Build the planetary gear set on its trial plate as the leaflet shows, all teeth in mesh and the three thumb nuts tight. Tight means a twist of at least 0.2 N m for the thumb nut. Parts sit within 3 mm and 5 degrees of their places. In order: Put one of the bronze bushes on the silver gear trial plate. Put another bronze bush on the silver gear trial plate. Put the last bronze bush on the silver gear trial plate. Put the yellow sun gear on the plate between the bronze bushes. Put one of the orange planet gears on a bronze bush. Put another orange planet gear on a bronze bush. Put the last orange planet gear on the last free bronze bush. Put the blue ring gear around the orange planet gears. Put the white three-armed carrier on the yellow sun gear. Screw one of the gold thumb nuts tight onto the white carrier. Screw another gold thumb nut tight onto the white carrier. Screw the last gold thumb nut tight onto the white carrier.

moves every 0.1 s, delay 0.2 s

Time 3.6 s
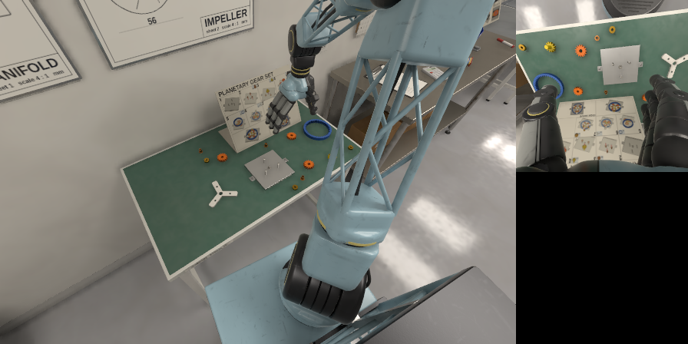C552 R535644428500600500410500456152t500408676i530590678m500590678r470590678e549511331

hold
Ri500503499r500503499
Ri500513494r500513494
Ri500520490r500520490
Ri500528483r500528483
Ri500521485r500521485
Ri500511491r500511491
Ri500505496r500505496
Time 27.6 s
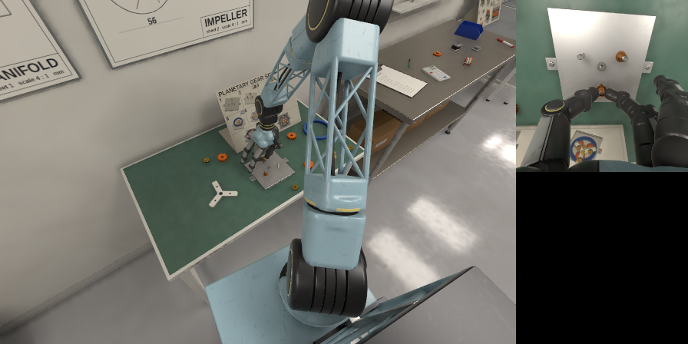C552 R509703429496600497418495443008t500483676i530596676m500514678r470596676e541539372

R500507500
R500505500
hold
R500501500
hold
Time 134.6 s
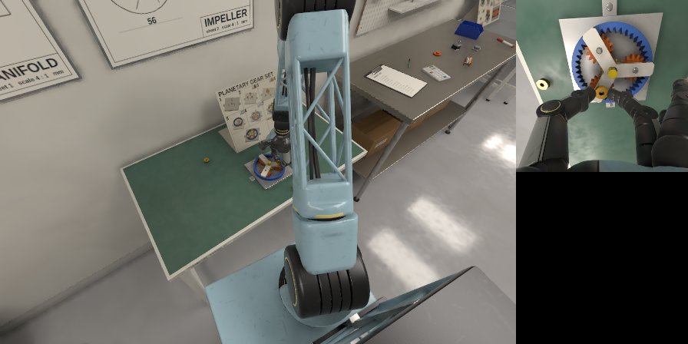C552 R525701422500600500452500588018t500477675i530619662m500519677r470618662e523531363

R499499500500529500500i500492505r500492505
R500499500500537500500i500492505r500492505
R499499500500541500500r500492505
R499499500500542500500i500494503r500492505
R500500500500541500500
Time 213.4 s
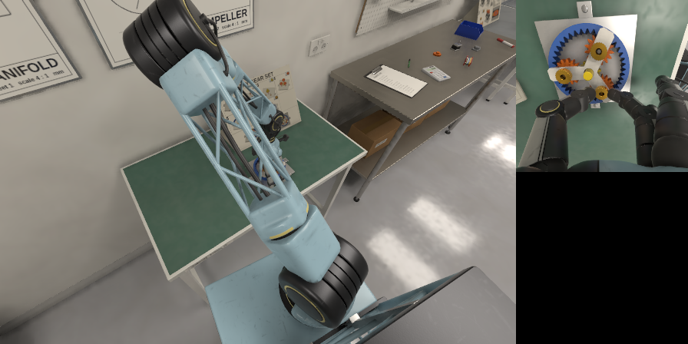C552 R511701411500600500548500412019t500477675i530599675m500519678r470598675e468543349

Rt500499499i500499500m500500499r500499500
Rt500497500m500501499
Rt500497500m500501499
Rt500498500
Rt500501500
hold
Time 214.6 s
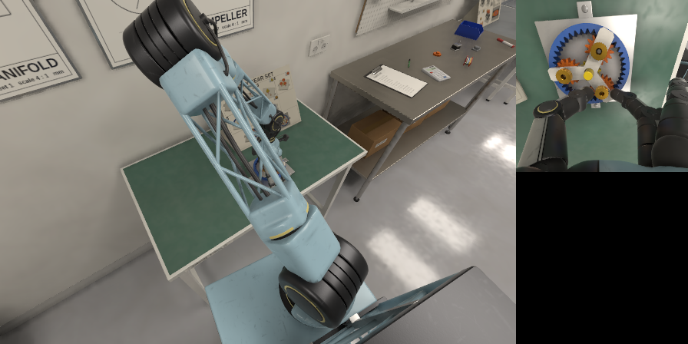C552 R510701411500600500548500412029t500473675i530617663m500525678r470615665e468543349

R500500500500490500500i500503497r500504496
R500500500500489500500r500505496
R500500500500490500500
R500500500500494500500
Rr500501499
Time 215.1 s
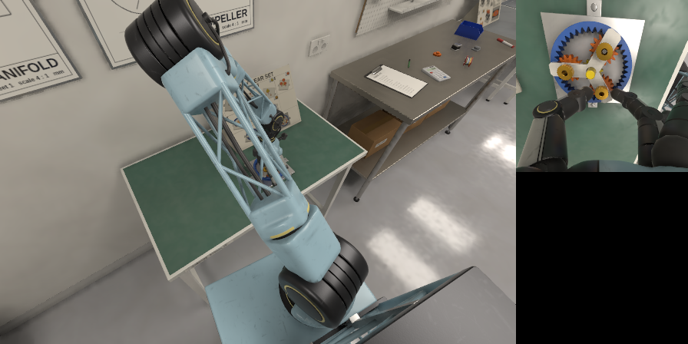C552 R511701411500600500559500420031t500472675i530624657m500526678r470623659e469543349

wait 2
Rt500501500m500498500
Rt500504500m500495500
hold
Rt500504500m500495500
Rt500504500m500495500
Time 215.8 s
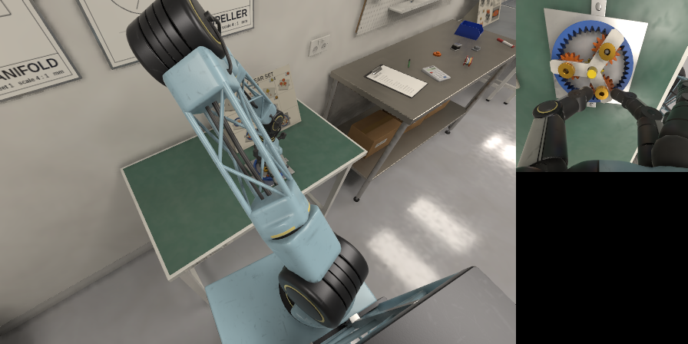C552 R511701411500600500562500422028t500473675i530624657m500525678r470625657e470542350

Rt500499500m500499500
Rt500510496i500497503m500483493r500497503
Rt500521491i500494505m500467483r500493506
R500500501500501500500t500530486i500493506m500457474r500493506
R500499501500506500500t500528487i500492506m500458476r500492506
R500499500500513500500t500528487i500492506r500492506
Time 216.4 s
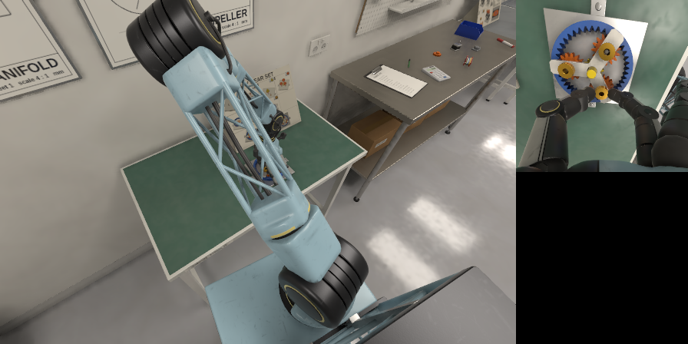C552 R511701411500600500562500422019t500477675i530622659m500519677r470622659e470542350

R500499500500518500500i500492506r500492506
R501499500500521500500i500492505m500458476r500492505
R501499501500518500500i500492505r500492505
R500499500500513500500i500492505r500492505
R500499500500508500500i500492505r500492505
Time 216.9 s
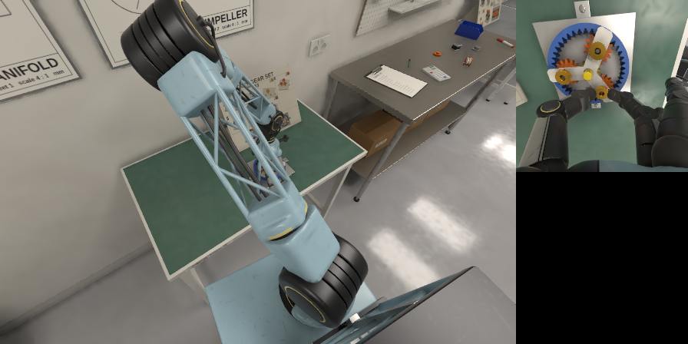C552 R511701411500600500542500409018t500478675i530610668m500519677r470610669e467544349

Ri500492504r500494503
hold
hold
R501499500500506500500i500497501r500497501
R501499500500511500500
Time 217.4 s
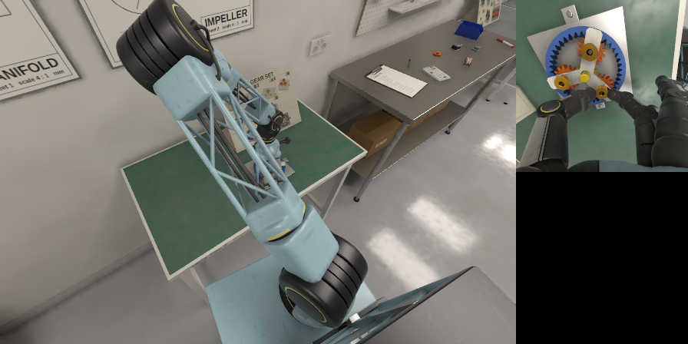C552 R510701411500600500530500405018t500478675i530598675m500519677r470599675e465546349

R501500500501509500500r500496501
hold
R502500501500501500500
hold
hold
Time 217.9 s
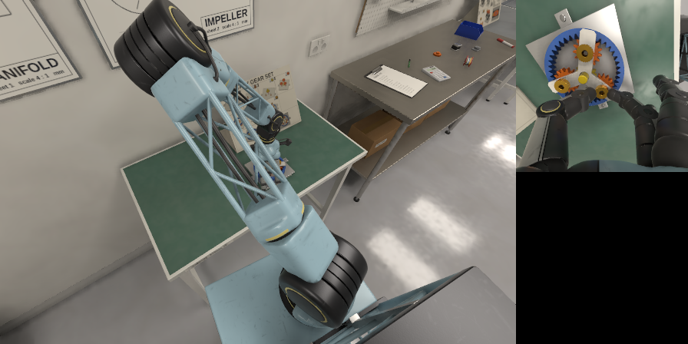C552 R510701411500600500520500402017t500478675i530595676m500519677r470595676e464546348

Rt500521491m500467484
Rt500507498m500488496
Rt500499500m500500501
R502500500m500501500
Rt500499500
Rm500500499
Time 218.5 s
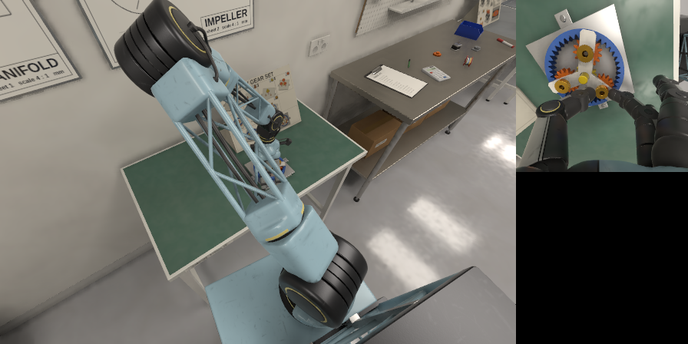C552 R510701411500600500520500402021t500476675i530595676m500521678r470594676e464546348

Rt500497499i500502499m500502499r500502499
Rm500503499
R500500500t500497500
Ri500509496m500502501r500509496
Rt500499501i500518490m500502501r500515492
Rt500499501i500519488r500521488
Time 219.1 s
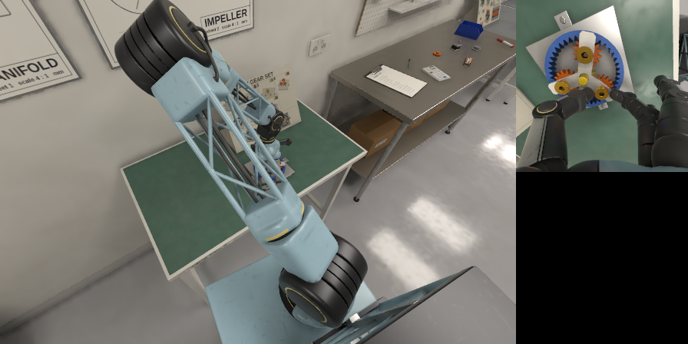C552 R511701411500600500520500402027t500473674i530596675m500524677r470596675e464546348

Ri500516489r500518488
Ri500511492r500512491
Rt500499501r500504496
R500499500t500497501m500503501r500502498
R500496500t500492501i500501499m500506501
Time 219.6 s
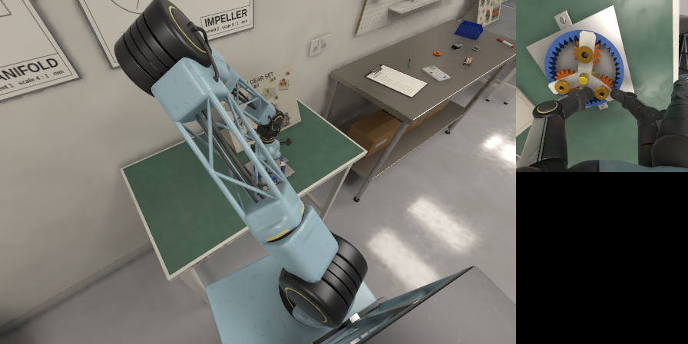C552 R511701411500600500520500402030t500472675i530621660m500525678r470618662e464546348

R500491500t500489500i500502498m500509500r500503498
R501484500t500489500m500511500
R501479500t500489500i500503497m500512500r500505496
R500473499t500489500m500512500r500506495e500487483
R500468498t500488500i500504496m500512500e500485479
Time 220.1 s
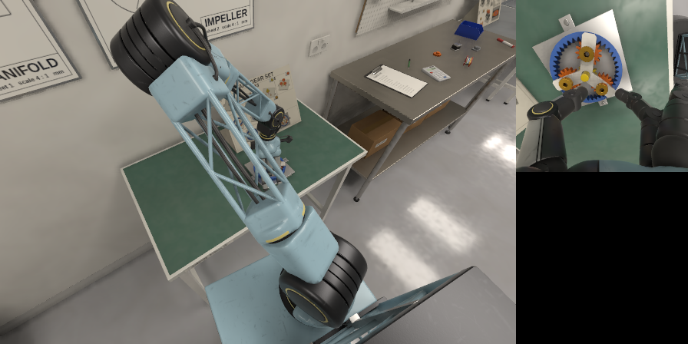C552 R511696411500600500520500402051t500461676i530622660m500536678r470619662e464544346

R501463497t500490500m500509500r500503497e503482477
R503462496e506480476
R504464495r500502498e507481477
R506469493r500504496e507484479
R506476491r500504496e506487483
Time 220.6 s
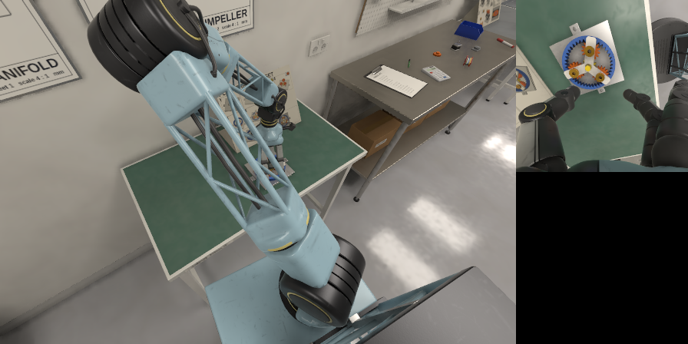C552 R511678410500600501520501402078t500448676i530622660m500549678r470622660e466535335

R506483491e506490486
R506492492r500504496e504494492
R505498494r500503497
hold
hold
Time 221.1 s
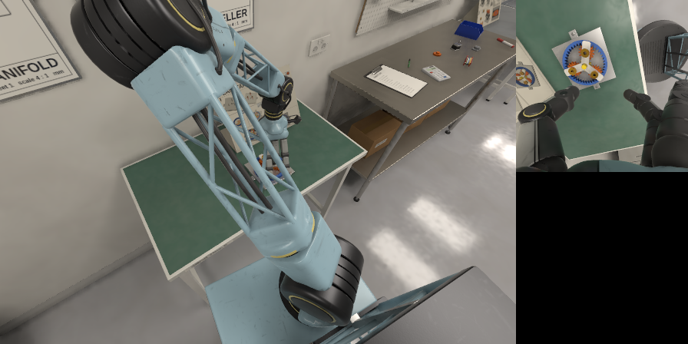C552 R514668406500600500520500402079t500448676i530622660m500550678r470622660e470528326

hold
Rr500503497
hold
hold
Rr500503497
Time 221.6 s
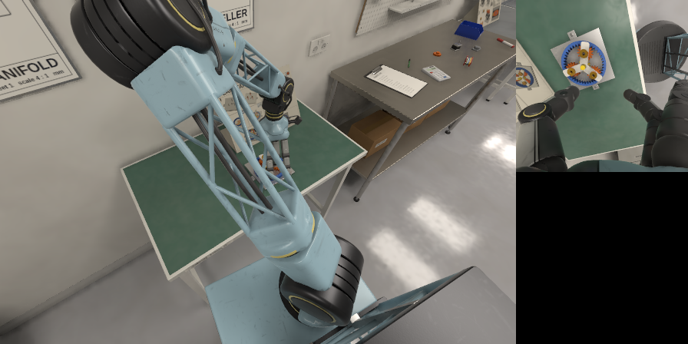C552 R515668405500600500520500402079t500448676i530622660m500550678r470621661e470528326

hold
R500500499
Rr500503497
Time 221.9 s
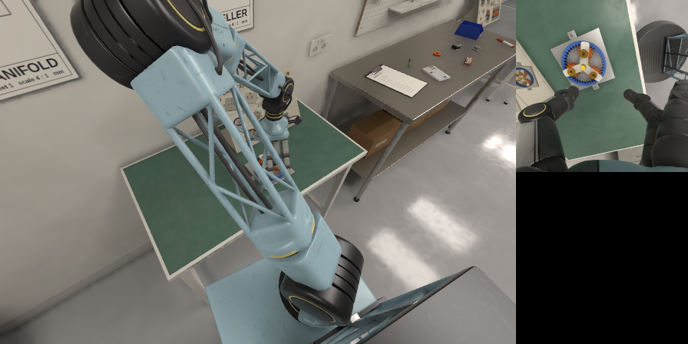C552 R515668405500600500520500402079t500448676i530622660m500550678r470620662e470528326

hold
Rr500503497
Rr500503497
hold
hold
hold
Rr500506495
hold
hold
Rr500505496
Rr500505496
Rr500505496
Rr500504496
hold
Rr500503497
hold
Rr500503497
Rr500504496
hold
Rr500503497
hold
hold
Rr500503497
hold
Rr500503497
Rr500503497
Rr500503497
Rr500506494
done
